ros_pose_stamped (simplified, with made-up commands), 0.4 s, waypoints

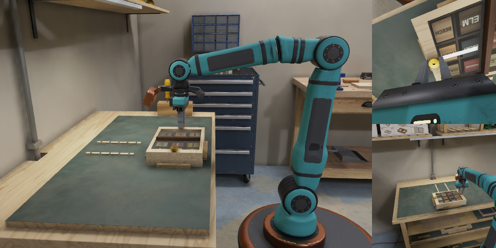R 549 -17 84, 0 0 -100, 10 100 0, 25. Base. Camera 443 1218 466, 7 -95 -29, -100 -7 -1
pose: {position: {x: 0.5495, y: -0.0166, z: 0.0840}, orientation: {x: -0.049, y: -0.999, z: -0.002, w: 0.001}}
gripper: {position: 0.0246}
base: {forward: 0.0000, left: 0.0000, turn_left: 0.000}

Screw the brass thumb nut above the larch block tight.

pose: {position: {x: 0.5489, y: -0.0164, z: 0.0847}, orientation: {x: -0.514, y: -0.858, z: -0.002, w: 0.001}}
gripper: {position: 0.0147}
